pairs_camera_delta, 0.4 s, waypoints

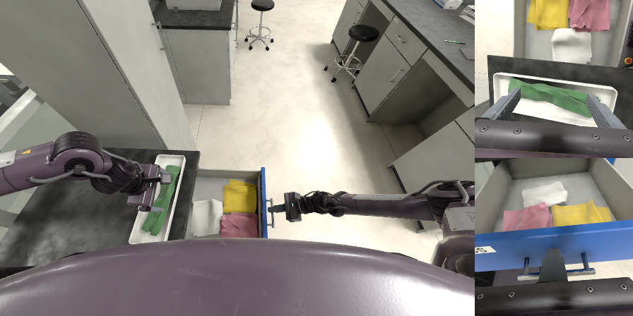R 148 227 783, -81 28 52, 5 -84 53, 0. L -246 109 584, 12 35 93, -5 94 -34, 104. Base. Head 0 58. Camera 1529, 0 -53 -85

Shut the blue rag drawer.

R: position x=-31 y=-1 z=+0 rotation rx=+0.0 ry=+0.5 rz=-0.3 | L: position x=+0 y=+0 z=+0 | base forward=+0 left=+0 turn_left=-0.1
